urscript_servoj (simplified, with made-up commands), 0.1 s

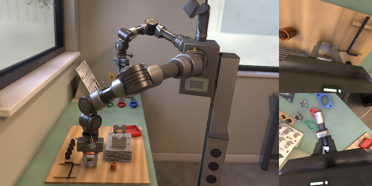R joints 114 21 -118 91 -71 21 -87, 571 -203 1126, 0 0 -100, -90 43 0, 18. L joints 87 61 -122 80 -55 4 37, 470 552 890, 0 0 -100, 96 28 0, 34. Torso joints 849. Base. Camera 80 1431 1533, 20 -93 -30, -97 -22 6
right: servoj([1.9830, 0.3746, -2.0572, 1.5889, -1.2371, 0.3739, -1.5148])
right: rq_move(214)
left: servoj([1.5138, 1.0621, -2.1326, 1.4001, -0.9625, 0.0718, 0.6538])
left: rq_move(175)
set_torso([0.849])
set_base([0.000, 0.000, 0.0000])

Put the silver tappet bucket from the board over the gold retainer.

right: servoj([1.9869, 0.3783, -2.0537, 1.5947, -1.2370, 0.3741, -1.5118])
right: rq_move(237)
left: servoj([1.5137, 1.0640, -2.1328, 1.4020, -0.9618, 0.0707, 0.6537])
left: rq_move(203)
set_base([0.000, 0.000, -0.0002])
